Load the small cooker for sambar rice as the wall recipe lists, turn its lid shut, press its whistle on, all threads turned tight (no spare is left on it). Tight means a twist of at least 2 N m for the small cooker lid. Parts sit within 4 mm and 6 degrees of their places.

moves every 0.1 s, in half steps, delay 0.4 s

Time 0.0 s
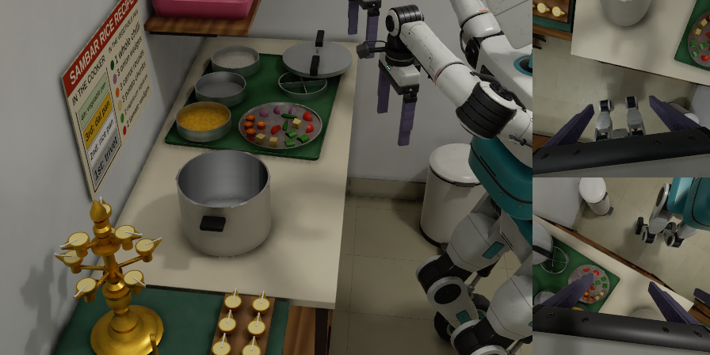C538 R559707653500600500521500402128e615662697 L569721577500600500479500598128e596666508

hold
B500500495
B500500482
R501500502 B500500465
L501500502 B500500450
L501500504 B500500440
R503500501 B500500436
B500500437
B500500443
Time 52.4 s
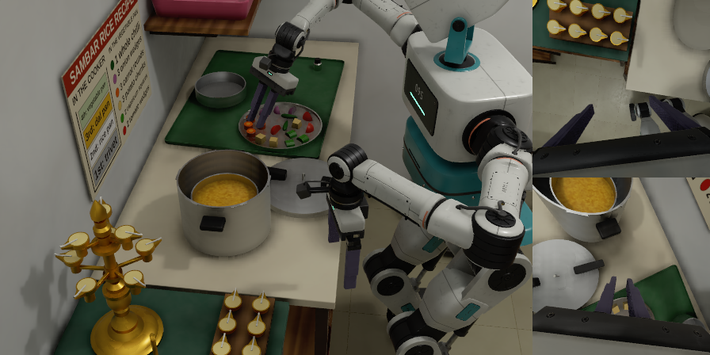C538 R487759644462592490432479570024e555688708 L535759505500600500484500599128e590694454

R487526622491532511500
R482522621491532511500
R478520621491532511500
R476516621491534511500
R472514621491532511500
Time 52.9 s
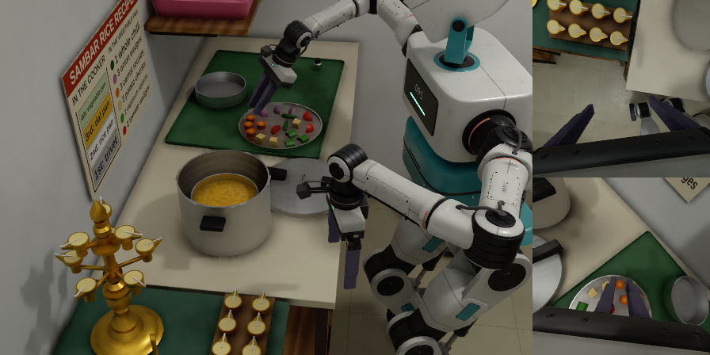C538 R484769677450587496459481589024e579703720 L535759505500600500484500599128e590694454

R467512620491532511500
R465510620493532511500
R463510619494530513500
R460510616493530511500
R460510610493528511500
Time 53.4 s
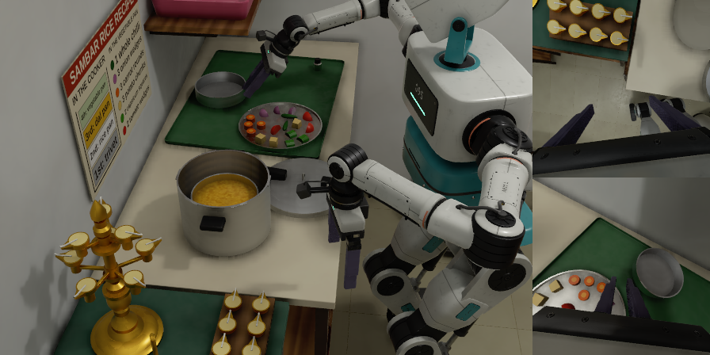C538 R477774711441581505490487599024e590708722 L535759505500600500484500599128e590694454

R460508603493526511500
R462508596494524508500
R463508581496520508500
R474506550497512505500
R488502521
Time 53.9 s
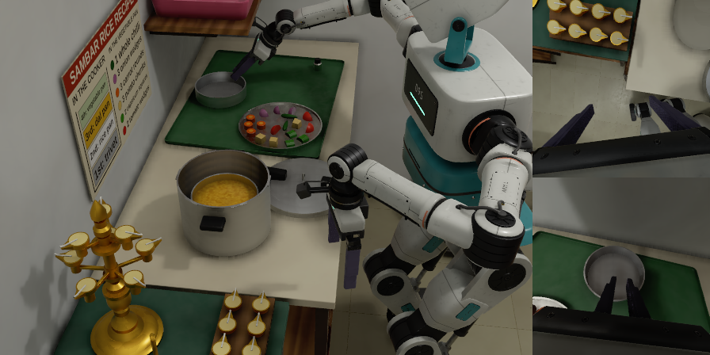C538 R467777743436576516519495598024e583705721 L535759505500600500484500599128e590694454

hold
hold
hold
hold
hold
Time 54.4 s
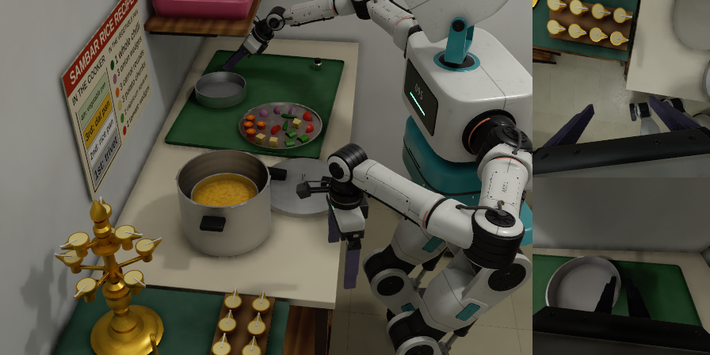C538 R461778759435573521531500595024e571705718 L535759505500600500484500599128e590694454

R497520499
R497538497
R497538499
R499528498
R499514498
R500504500
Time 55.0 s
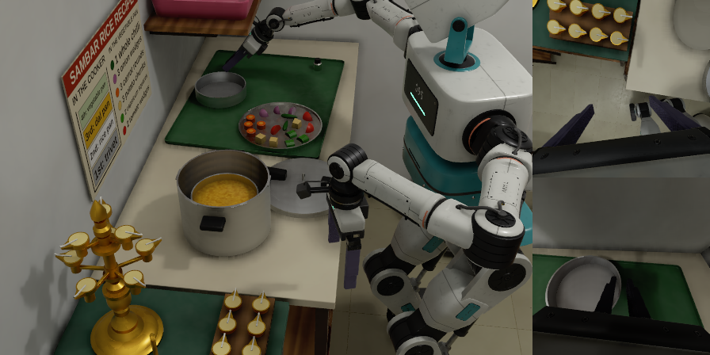C538 R461780758435573521531500595024e570705717 L535759505500600500484500599128e590694454

hold
R500500500500502500476
hold
hold
hold
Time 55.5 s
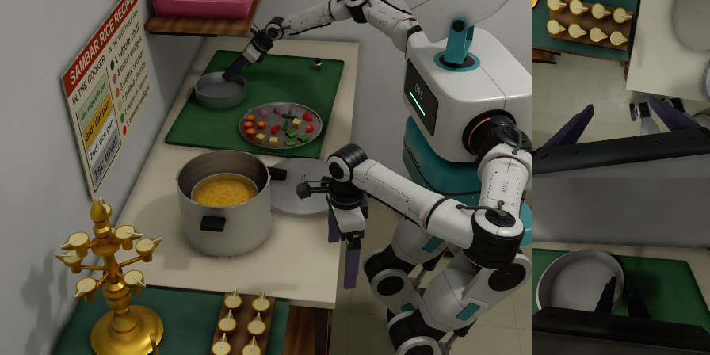C538 R460786758435573521531500595024e567707716 L535759505500600500484500599128e590694454

hold
hold
hold
hold
R518474505498494501500
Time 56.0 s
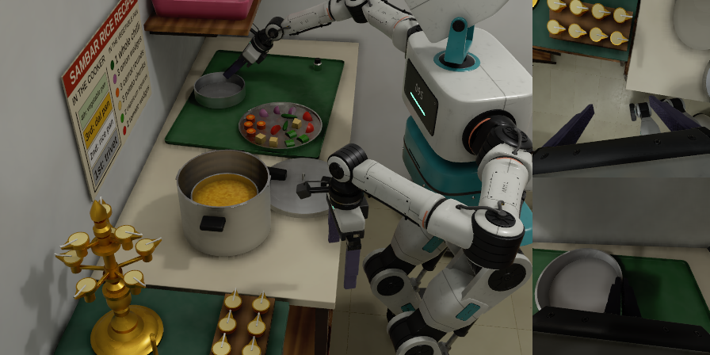C538 R460786758435573522531499595004e567707716 L535759505500600500484500599128e590694454

R540454508498488501500
R568460514498486501500
R590480517501488502500
R600494518499490503500
R604498515498492501500e602514509
R605500512498494501500e600518503
R604500509498494501500e601518493
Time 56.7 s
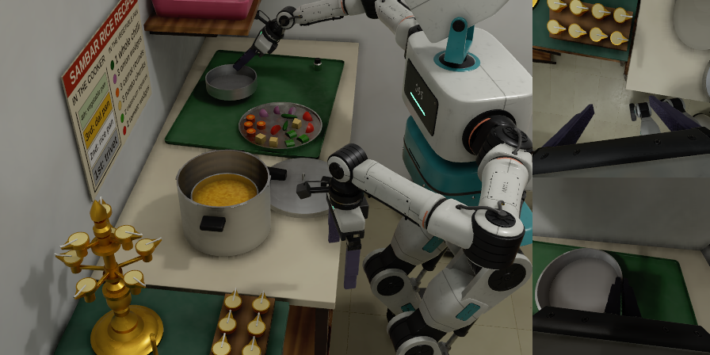C538 R471779760434573516523499597004e578706720 L535759505500600500484500599128e590694454

R605500506499494498500e593516489
R604500502498494501500e593518481
R605502500498492501500
R599504495498490501500
R578520496500488500500
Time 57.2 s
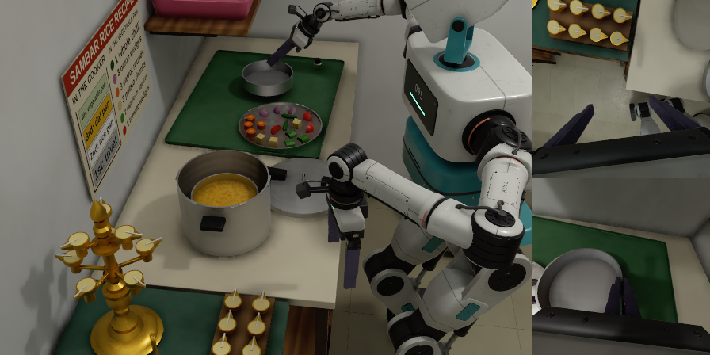C538 R500779764433573512517500599004e607709722 L535758505500600500484500599128e590694454

R551532496498488501500
R527532498
R508522499499498498514
R500510500
hold
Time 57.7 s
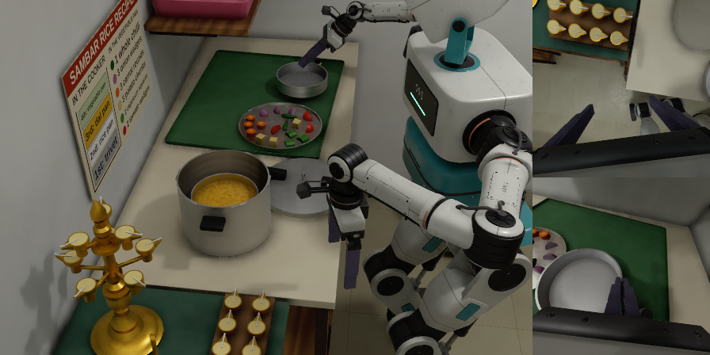C538 R526782764432573505507499600004e629714716 L535759505500600500484500599128e590694454

hold
hold
hold
R501472496500500500522e510492497
R499446484499500498500e514478498
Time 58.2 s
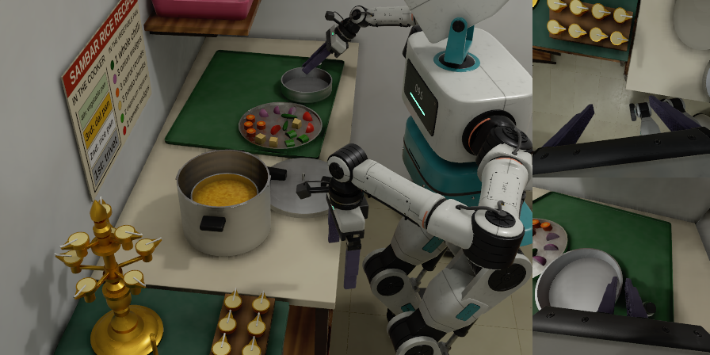C538 R528786764432573504505500600018e630717715 L535759505500600500484500599128e590694454

R490456449499494492500
R480478412501490485500
R477492396503488482500
R478498392500488481500e487456506
R478500392500488481500e474466511
R478498394500488481500e468472512
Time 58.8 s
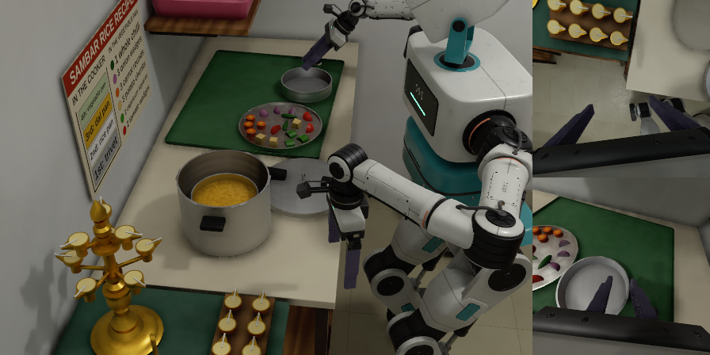C538 R526778756435576502502500600040e632712715 L535759505500600500484500599128e590694454

R478498394500488481500e463476514
R478498394500488481500e455486517
R480498393501488483500e444496516
R481496397500488485500e444500514
R485500402500490485500e439506513
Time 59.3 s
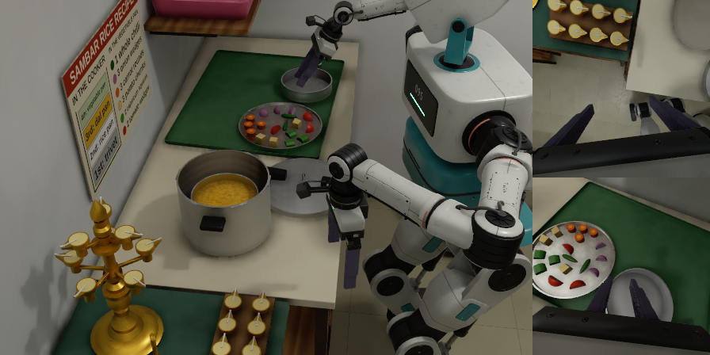C538 R520777726450587497491498600040e627700718 L535759505500600500484500599128e590694454

R486500416498494488500e445510512
R490500449498496494500
R497500478
hold
R500500500500500500500
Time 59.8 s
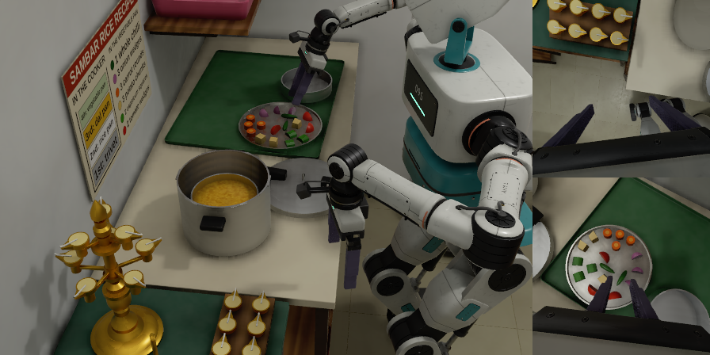C538 R515777697465593494481499598040e611698722 L535759505500600500484500599128e590694454

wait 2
R494514513500520500487
R489526525500542500500
R488532529500550500500
R490530528500546500500
R493518519500530500500
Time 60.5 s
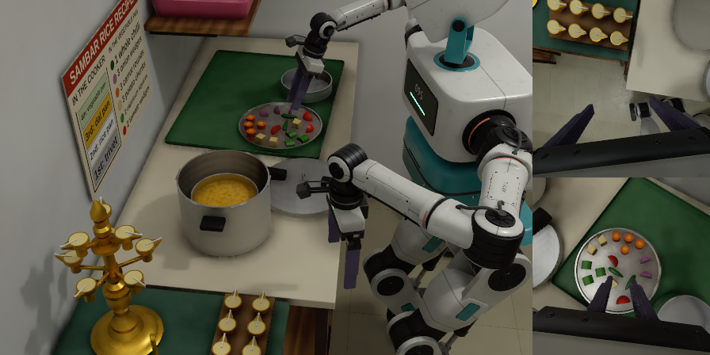C538 R514777693466594493480500598040e607699722 L535759505500600500484500599128e590694454

R498508507500514500500
R501502502
hold
hold
R497508503499486484504
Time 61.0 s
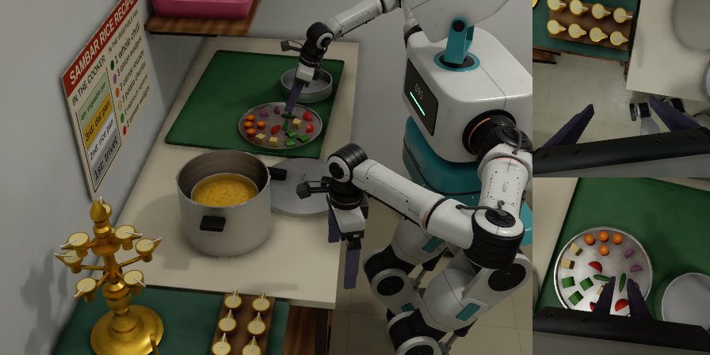C538 R512784699466594506517500598027e601700723 L535759505500600500484500599128e590694454

R495516504496476470497
R494528500496480476500
R498536501498488488500
R500530500
R502524499
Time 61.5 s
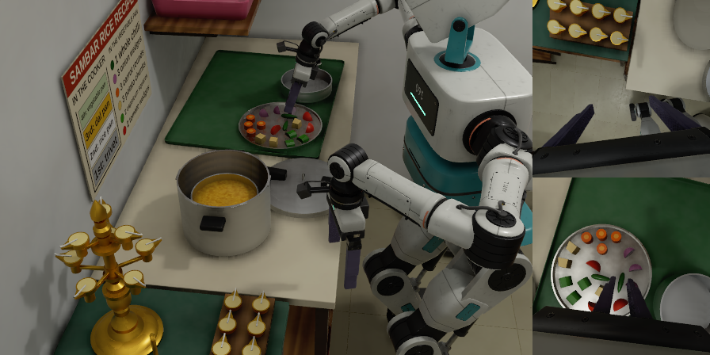C538 R511785700474597504513500599027e599700723 L535759505500600500484500599128e590694454

R504522499499500498497
R504520501
R504518499497500499497
hold
R506516498497500499497
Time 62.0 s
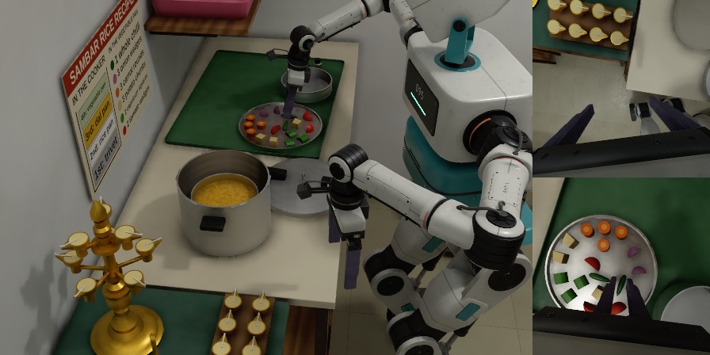C538 R510790700482598502505499600021e590702723 L535759504500600500484500599128e590694454

hold
R498500501498502501497
hold
R500498500500500500497
hold
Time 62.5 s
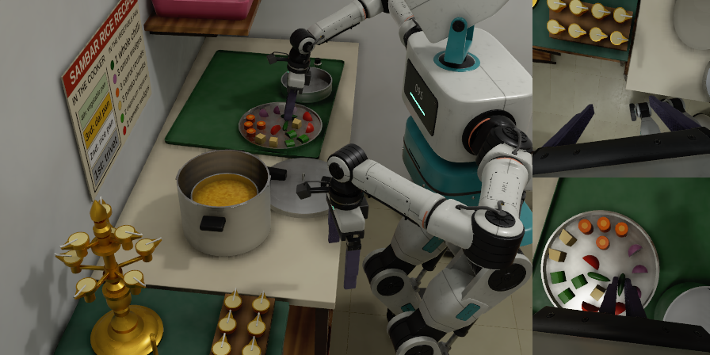C538 R511793700483599501505500600016e590703722 L535759505500600500484500599128e590694454

R501494502500500500497
R500464515500506500500
R505436534500514500500
R512440570500524500500
R518458601500530500500e545496502
R520476620500532500500e538500500
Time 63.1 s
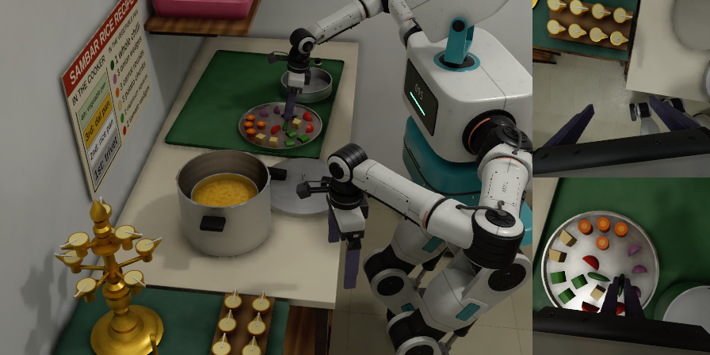C538 R511792700483599501505500600012e590703722 L535759505500600500484500599128e590694454

R519488624500530500500
R519498624500528500500
R518506620502528499500
R517526606502528499500
R514546582502526499500
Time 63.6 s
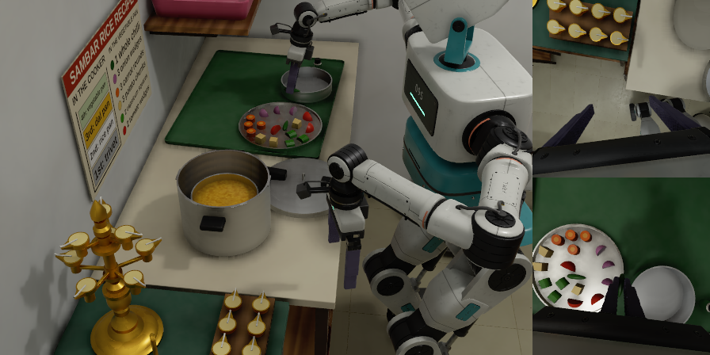C538 R514779722483598505528500596012e600701723 L535759505500600500485500599128e590694454

R508554546502516499500
R503550516503506501508
R501530502
hold
hold
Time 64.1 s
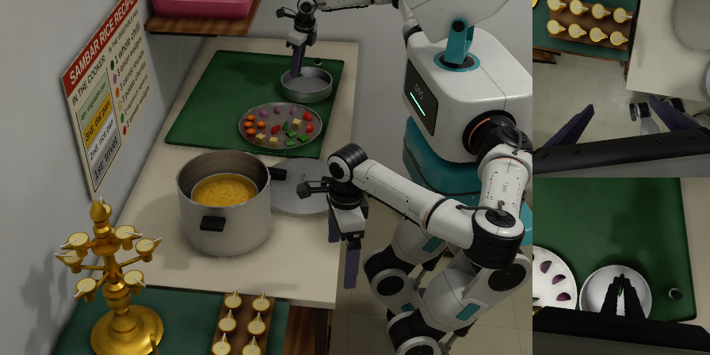C538 R519784752485599508552501585012e598701723 L535759505500600500484500599128e590694454

hold
R498500501
hold
hold
hold
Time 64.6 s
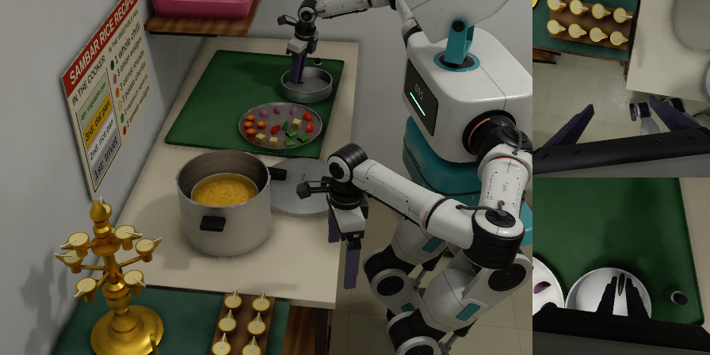C538 R520791754485598510554500584020e597701723 L535759505500600500484500599128e590694454

R502472493500500500513
R501446485500502500500e523500501
R486444458503512503500
R465460431506522504500
R453480419506524504500
R446496412504522505500
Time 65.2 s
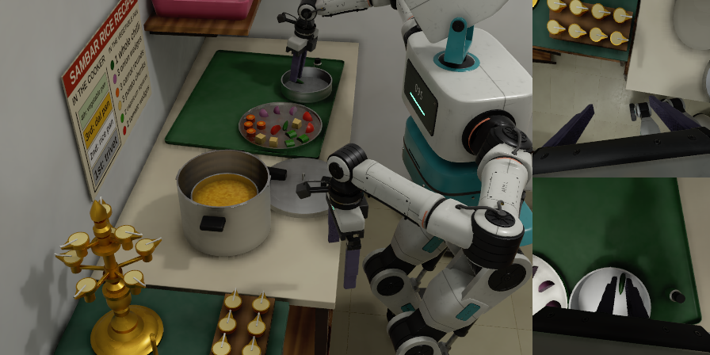C538 R520787753485598510554500584020e597701723 L535759505500600500484500599128e590694454

R445502413504520505500
R443502413506518504500
R445504413506518504500
R445506415504522507500
R447514420504526507500
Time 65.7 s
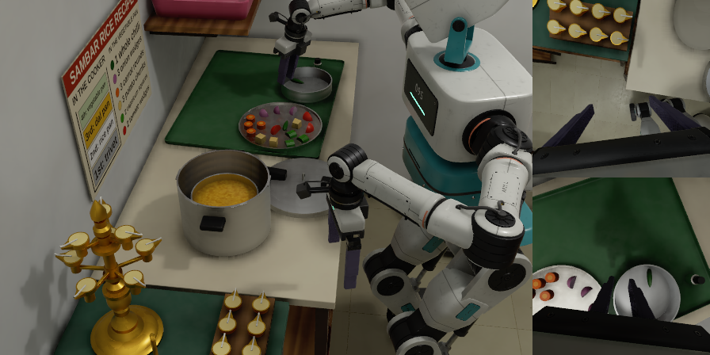C538 R509779733483597517569499572033e595701723 L535759505500600500484500599128e590694454

R453522431506526506500
R472520459506518504500
R491512486503508503500
R499504498
hold
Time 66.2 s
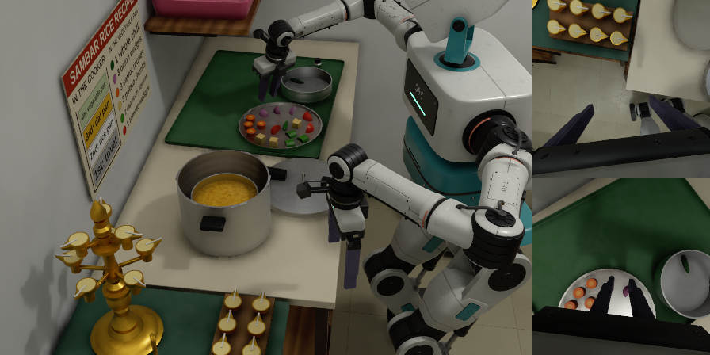C538 R493782710483595526583500556033e576706720 L535759505500600500484500599128e590694454

hold
R497518499500484500497
R495534497500472500500
R497538497498480501500
R499532498498492501497
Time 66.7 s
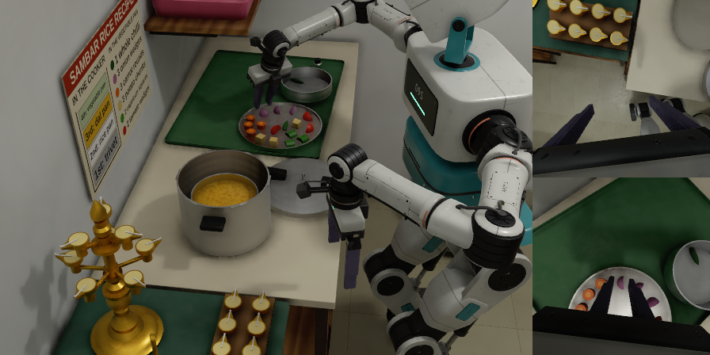C538 R491784706482594530586500551033e570708717 L535759505500600500484500599128e590694454

R500518500500498500500
R500506500500500500497
hold
R500500500500500500497
hold
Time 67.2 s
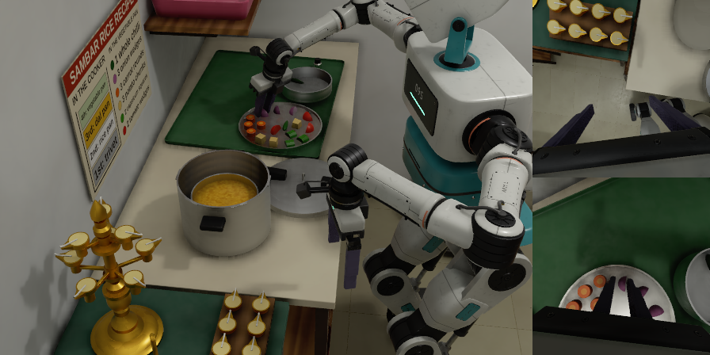C538 R491792705479594526578500563027e571709718 L535759505500600500484500599128e590694454

R500500500500500500497
hold
R500500500500500500497
R501494502500502500500
R507466510500508500497
